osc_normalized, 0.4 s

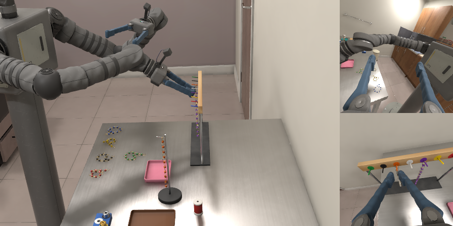R 770 -7 190, 80 22 -57, 27 -96 1, 13. L 452 103 349, -27 -96 -7, -95 25 17, 124. Camera 1223 -1487 871, -31 84 -44, 95 32 -6

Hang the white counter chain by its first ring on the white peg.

[0.003, -0.033, 0.044, 0.000, 0.000, 0.000, 0.79, 0.000, 0.000, 0.000, 0.000, 0.000, 0.000, -1.00]
